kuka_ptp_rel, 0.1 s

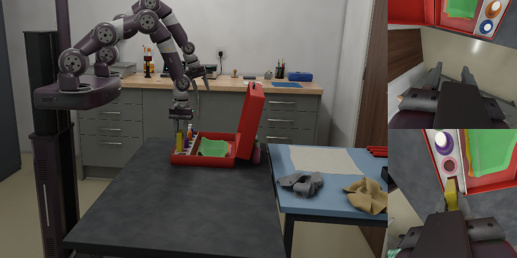R joints -17 50 10 97 0 24 -70, 456 -69 125, -1 0 -100, 100 -6 -1, 28. L joints 14 29 13 105 0 14 -105, 513 304 254, 33 9 -94, -94 3 -33, 49. Torso joints 810. Base. Camera 668 -1562 586, -10 96 -28, 99 11 1

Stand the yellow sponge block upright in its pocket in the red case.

R: PTP_REL {A1 0.08, A2 0.64, A3 0.13, A4 -0.50, A5 0.03, A6 -0.29, A7 -0.82}
R: GRIP(25.5)
